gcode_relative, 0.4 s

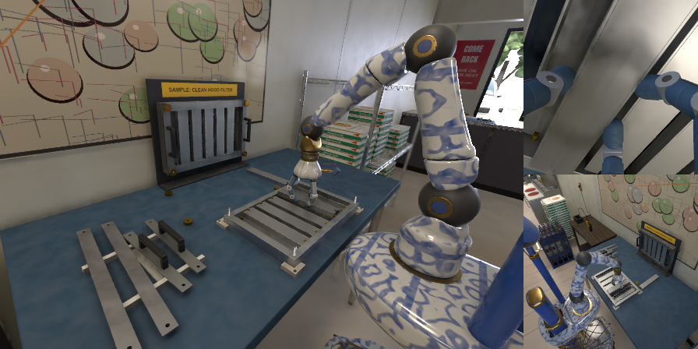R 425 -14 908, -5 0 -100, 2 100 0, 47, tips 0 -39 147, 23 16 144, -23 16 144. Base. Camera 83 651 1301, 58 -71 -39, -75 -65 7

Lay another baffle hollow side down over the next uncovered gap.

G91 G1 X-2.2 Y0.0 Z-11.3 A-0.1 B-2.1 C0.0 S31.8
M100 (index) -4.6 3.6 0.0
M100 (middle) 4.1 3.7 0.7
